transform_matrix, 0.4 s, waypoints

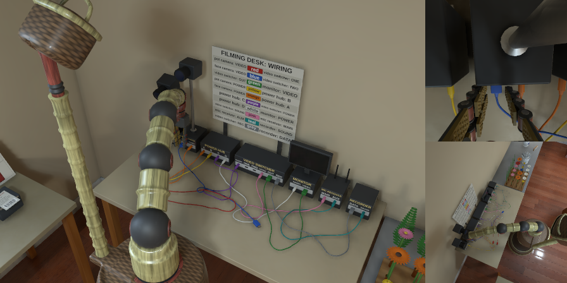R 737 397 921, 0 0 -100, 1 -100 0, 32. Base. Camera -596 -626 2271, 66 41 -63, 52 -85 -1
matrix: 1.000 0.014 -0.002 0.737 0.014 -1.000 -0.001 0.397 -0.002 0.001 -1.000 0.921; gripper: 0.032
base: 0.000 0.000 0.000

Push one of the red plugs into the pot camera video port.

matrix: 0.995 0.099 0.010 0.704 0.099 -0.995 0.002 0.392 0.010 -0.001 -1.000 0.953
